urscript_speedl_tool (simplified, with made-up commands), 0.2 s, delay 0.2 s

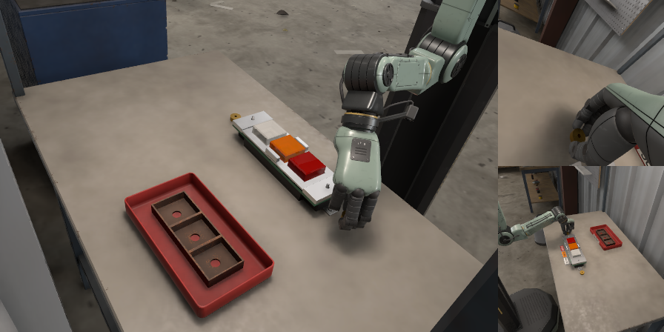R 252 560 531, -1 100 0, -12 0 -99, 19, tips 20 38 148, 31 76 150, 8 76 149, -13 49 73. Base. Camera 597, 7 65 75, 99 -10 0

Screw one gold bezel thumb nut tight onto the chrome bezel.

speedl(in_tool([-0.071, -0.087, -0.084, 0.00, 0.00, 0.00]), a=5)
rq_move(246)
set_thumb([0.000, 0.000, 0.000])
set_index([0.000, 0.000, 0.000])
set_middle([0.000, 0.000, 0.000])
set_ring([0.000, 0.004, -0.012])
set_base([0.000, 0.000, 0.00])
